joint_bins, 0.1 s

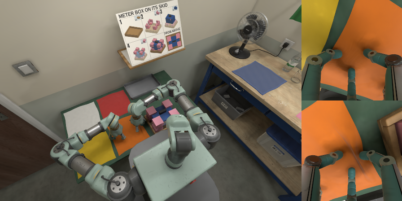R joints 83 15 -100 108 109 -97 -86, 410 -5 15, 1 0 -100, -86 -50 -1, 41, tips 0 -30 146, 24 14 145, -25 14 146. L joints 75 38 -90 120 -139 107 18, 409 149 15, 0 0 -100, 87 -50 0, 52, tips 0 37 147, 28 -16 146, -28 -17 146. Torso joints 324. Base. Camera -52 143 993, 51 -29 -81, -49 -87 0

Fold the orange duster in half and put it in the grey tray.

128 128 128 128 128 128 128 102 128 127 128 129 129 128 127 129 128 128 128 128 128 128 128 128 110 128 128 128 128 128 128 128 128 128 128 128 128 128
